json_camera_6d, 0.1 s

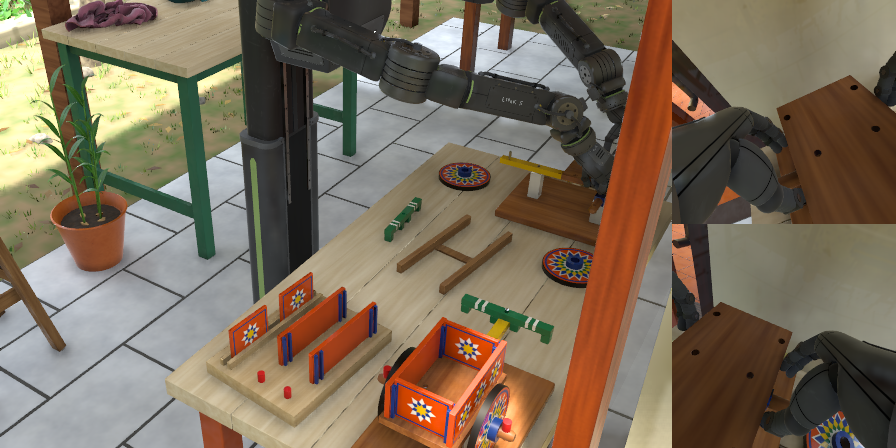R 527 -73 1514, 16 61 77, 78 40 -48, 47, tips 10 11 104, 17 71 105, 5 70 105, -8 34 55, -18 33 49. L 598 -128 1603, -20 93 31, -89 -30 34, 47, tips 9 -11 104, 17 -70 105, 5 -70 105, -8 -34 54, -18 -33 49. Base. Camera 872, 0 -84 -54
{"right": {"position": [0.527, -0.073, 1.514], "rotation": [0.599, -0.684, 0.417, 0.784, 0.395, -0.478], "gripper": 0.047, "thumb": [0.010, 0.011, 0.104], "index": [0.017, 0.071, 0.105], "middle": [0.005, 0.070, 0.105], "ring": [-0.008, 0.034, 0.055], "little": [-0.018, 0.033, 0.049]}, "left": {"position": [0.598, -0.128, 1.603], "rotation": [-0.404, 0.206, -0.891, -0.893, -0.300, 0.335], "gripper": 0.047, "thumb": [0.009, -0.011, 0.104], "index": [0.017, -0.070, 0.105], "middle": [0.005, -0.070, 0.105], "ring": [-0.008, -0.034, 0.054], "little": [-0.018, -0.033, 0.049]}, "base": [0.000, 0.000, 0.000]}

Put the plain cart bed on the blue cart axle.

{"right": {"position": [0.529, -0.071, 1.520], "rotation": [0.590, -0.692, 0.416, 0.792, 0.395, -0.465], "gripper": 0.047, "thumb": [0.013, 0.010, 0.104], "index": [0.020, 0.069, 0.106], "middle": [0.005, 0.070, 0.105], "ring": [-0.008, 0.034, 0.054], "little": [-0.018, 0.033, 0.049]}, "left": {"position": [0.594, -0.123, 1.602], "rotation": [-0.407, 0.207, -0.890, -0.891, -0.307, 0.336], "gripper": 0.048, "thumb": [0.012, -0.009, 0.104], "index": [0.020, -0.070, 0.105], "middle": [0.005, -0.070, 0.105], "ring": [-0.008, -0.034, 0.053], "little": [-0.018, -0.033, 0.049]}, "base": [0.000, 0.000, 0.000]}
